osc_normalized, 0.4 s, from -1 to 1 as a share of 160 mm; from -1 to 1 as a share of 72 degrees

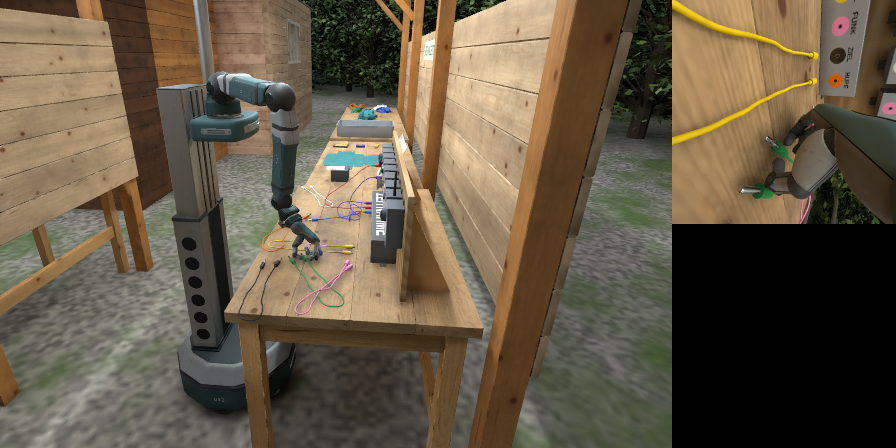R 411 -309 843, -3 -65 -76, 98 12 -15, 13, tips 18 27 107, 17 66 107, 6 44 74. Base. Camera 622 -1512 1509, -8 92 -39, 100 9 1

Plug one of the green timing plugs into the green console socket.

[0.000, 0.000, 0.000, 0.000, 0.000, 0.000, 0.91, 0.000, 0.016, 0.000, 0.003, -0.036, 0.000, 0.000, 0.000, 0.000, 0.000, 0.000, 0.000]
